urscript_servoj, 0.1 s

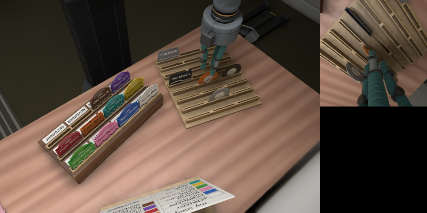R joints -31 33 50 105 -8 30 98, 561 62 100, -2 -1 -100, -95 30 1, 26. Torso joints 858. Base. Camera 922 -416 764, -43 33 -84, 61 79 0
servoj([-0.5338, 0.5779, 0.8722, 1.8403, -0.1465, 0.5165, 1.7129])
rq_move(204)
set_torso([0.858])
set_base([0.000, 0.000, 0.0000])

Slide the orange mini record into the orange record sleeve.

servoj([-0.5355, 0.5798, 0.8747, 1.8411, -0.1406, 0.5069, 1.7113])
